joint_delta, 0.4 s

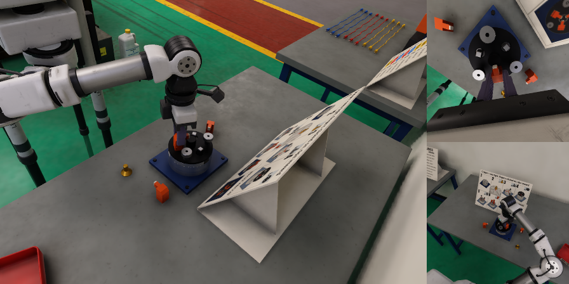R joints 42 114 -73 101 -63 101 1, 681 111 959, 1 0 -100, 90 -43 1, 21. Torso joints 465. Base. Camera 1065 -232 1467, -44 55 -71, 70 70 12

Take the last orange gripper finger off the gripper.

R498511511483511514495489 B500500500
